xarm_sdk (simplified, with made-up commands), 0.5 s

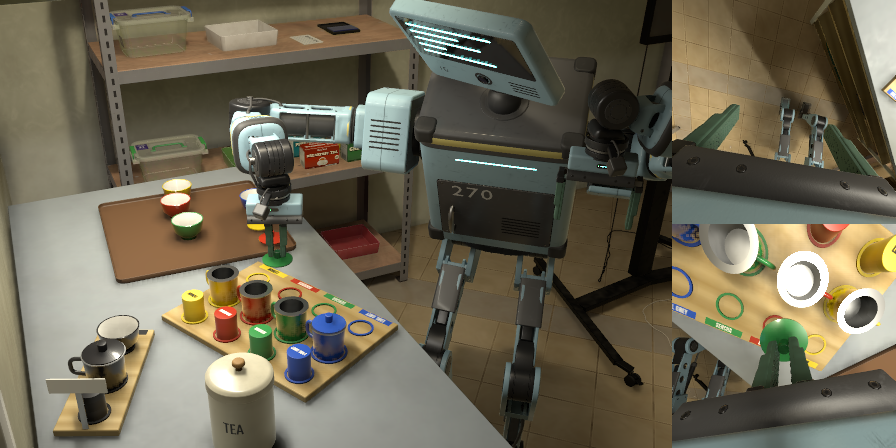R 428 -401 897, -1 0 -100, 32 -95 0, 14. L 391 203 1058, 0 0 -100, 0 -100 0, 110. Base. Camera 1640 151 1654, -84 -29 -46, -33 94 0
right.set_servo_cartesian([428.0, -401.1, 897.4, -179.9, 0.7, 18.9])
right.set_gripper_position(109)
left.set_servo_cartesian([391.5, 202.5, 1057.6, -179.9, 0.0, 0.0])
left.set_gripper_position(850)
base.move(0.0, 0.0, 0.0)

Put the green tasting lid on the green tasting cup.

right.set_servo_cartesian([524.5, -334.0, 895.2, -180.0, 0.3, 19.0])
right.set_gripper_position(63)
left.set_servo_cartesian([391.7, 202.6, 1057.5, -180.0, 0.0, 0.0])
base.move(0.0, -0.3, 0.0)
